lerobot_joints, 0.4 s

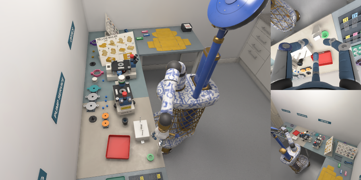R joints -53 43 15 75 -12 64 37, 317 495 1009, 0 -1 -100, 84 55 0, 46, tips 0 -32 147, 27 16 147, -27 16 147. Torso joints 591. Base. Camera 551 991 2093, -9 -66 -75, -99 14 0
{"j1.pos": -53.5, "j2.pos": 43.3, "j3.pos": 15.4, "j4.pos": 74.5, "j5.pos": -12.2, "j6.pos": 64.2, "j7.pos": 37.1, "grip.pos": 33, "thumb_x.pos": 0.0, "thumb_y.pos": -31.5, "thumb_z.pos": 146.6, "index_x.pos": 26.9, "index_y.pos": 15.7, "index_z.pos": 146.7, "middle_x.pos": -26.8, "middle_y.pos": 15.5, "middle_z.pos": 146.6, "t1.pos": 591.4, "forward.pos": 0.0, "left.pos": 0.0, "turn_left.pos": 0.0}

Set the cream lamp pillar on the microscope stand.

{"j1.pos": -54.4, "j2.pos": 44.9, "j3.pos": 15.2, "j4.pos": 73.1, "j5.pos": -12.4, "j6.pos": 63.6, "j7.pos": 37.9, "grip.pos": 33, "thumb_x.pos": 0.0, "thumb_y.pos": -31.7, "thumb_z.pos": 146.6, "index_x.pos": 26.9, "index_y.pos": 16.0, "index_z.pos": 146.8, "middle_x.pos": -26.9, "middle_y.pos": 15.1, "middle_z.pos": 146.9, "t1.pos": 591.4, "forward.pos": 0.1, "left.pos": 0.0, "turn_left.pos": 0.0}
